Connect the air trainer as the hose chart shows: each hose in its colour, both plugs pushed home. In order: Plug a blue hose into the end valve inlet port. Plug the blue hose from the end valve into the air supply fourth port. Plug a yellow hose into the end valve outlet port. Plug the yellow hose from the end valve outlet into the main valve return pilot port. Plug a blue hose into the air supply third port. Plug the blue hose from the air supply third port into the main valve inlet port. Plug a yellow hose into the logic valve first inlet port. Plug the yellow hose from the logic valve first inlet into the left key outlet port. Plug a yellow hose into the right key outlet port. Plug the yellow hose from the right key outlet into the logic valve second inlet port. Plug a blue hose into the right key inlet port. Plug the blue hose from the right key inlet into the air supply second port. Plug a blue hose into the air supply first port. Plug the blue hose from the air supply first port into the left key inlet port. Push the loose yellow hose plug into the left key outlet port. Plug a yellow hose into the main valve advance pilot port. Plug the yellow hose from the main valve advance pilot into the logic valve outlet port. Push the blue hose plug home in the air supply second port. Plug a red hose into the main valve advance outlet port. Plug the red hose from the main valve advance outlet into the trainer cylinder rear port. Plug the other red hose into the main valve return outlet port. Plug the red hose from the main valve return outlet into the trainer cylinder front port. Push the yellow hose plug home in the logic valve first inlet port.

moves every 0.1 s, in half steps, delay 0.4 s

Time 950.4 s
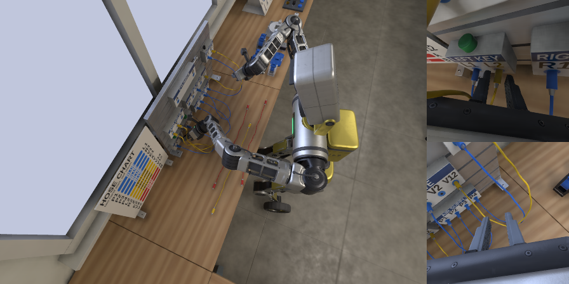C566 R515728445461577550579500561026e581685475 L440773373424564490534553578026e506704319

L552452505506486501500
L572438504510474503500
R502504499500504500500 L582430504511468504500
R503508495500508500500 L583428499512466503500
R506512488500514500500 L579434481514464504500
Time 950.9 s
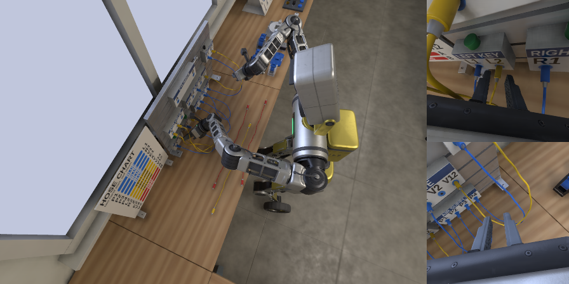C566 R515728445461577550579500561021e581685474 L445768374424564489532553579026e505701319

R508518481500520500500 L576444458514462504495
R510526474501526502500 L564462429514462504500
R514534469502532499500 L547482404512464503500
R517538464502536499500 L532502391512464503500e490470439
R518540461500536500500 L523512387514464504500e498460443
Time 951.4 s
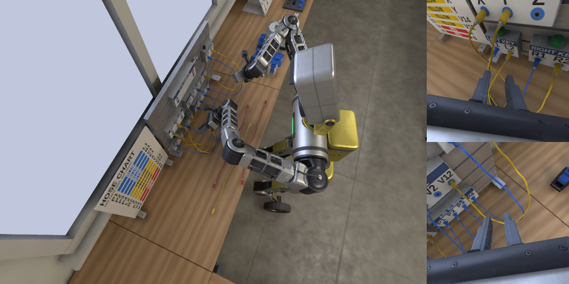C566 R516730443465577553584500555021e578683474 L466750372427563474505543590026e507689320

R519542457498536501500e426480451 L518518387512462506500e496474437
R519542457500538500500e427480446 L515522386512462503500
R520544454500538500500e428494444 L511528385512464503500
R523548449499536498500e432498439 L509530389512464503500
R525552445498536501500e436508441 L507532393512464503500
